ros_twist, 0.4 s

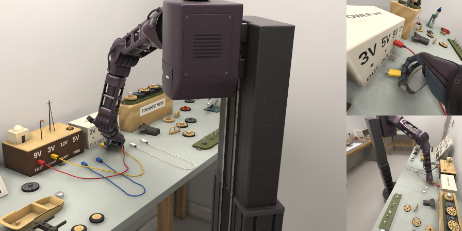R 228 -579 4, 27 -29 -92, -75 -67 -1, 0, tips 15 31 89, 19 44 90, 5 37 58, -8 33 52, -17 33 47. Base. Camera 323 968 664, -21 -92 -32, -98 22 2

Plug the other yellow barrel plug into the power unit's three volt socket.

twist: {linear: {x: 0.021, y: 0.054, z: 0.069}, angular: {x: 0.19, y: -0.18, z: -0.11}}
gripper: {position: 0.000}
thumb: {thumb_x: -0.001, thumb_y: -0.004, thumb_z: 0.004}
index: {index_x: -0.001, index_y: 0.006, index_z: 0.004}
middle: {middle_x: 0.000, middle_y: 0.000, middle_z: -0.007}
ring: {ring_x: 0.000, ring_y: 0.000, ring_z: -0.006}
little: {little_x: -0.001, little_y: 0.000, little_z: -0.005}
cmd_vel: {linear: {x: 0.000, y: 0.000}, angular: {z: 0.000}}
